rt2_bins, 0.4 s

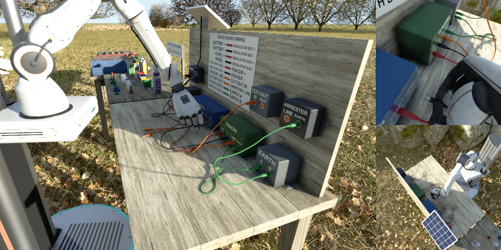R 641 202 29, 27 28 -92, 30 -93 -19, 0, tips 24 53 155, 26 78 157, 9 64 88, -14 61 79, -32 60 71. Base. Camera 520 -806 495, 6 91 -42, 100 -7 0

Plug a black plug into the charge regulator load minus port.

0 149 134 128 128 128 128 255 127 127 128 127 130 128 128 128 128 128 128 128 128 128 128 128 128 128
